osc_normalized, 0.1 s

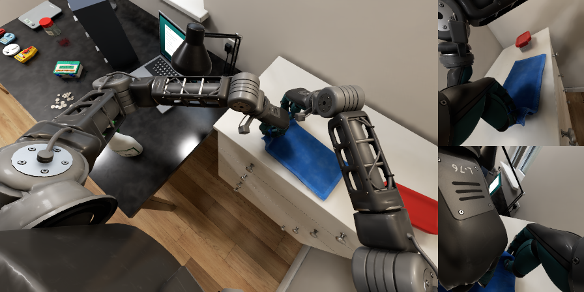R 599 122 251, -3 -4 -100, 48 88 -5, 9, tips 17 36 123, 21 59 124, 4 62 124, -12 59 122. L 502 112 250, 3 -3 -100, -70 71 -4, 6, tips 16 -39 122, 21 -58 124, 4 -61 124, -13 -58 122. Base. Head 47 69. Camera 198 41 806, 25 26 -93, 73 -69 0

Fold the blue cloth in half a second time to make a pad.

[0.000, 0.000, 0.000, 0.000, 0.000, 0.000, 1.00, 0.000, 0.000, 0.000, -0.003, -0.006, -0.004, 0.000, -0.007, -0.002, 0.000, 0.000, 0.000, 0.000, 0.000, 0.000, 0.000, 0.000, 0.000, 1.00, 0.001, -0.008, 0.001, 0.000, 0.000, 0.000, 0.000, 0.000, 0.000, 0.000, 0.000, 0.000, 0.000, 0.000, 0.000, 0.000, 0.000]
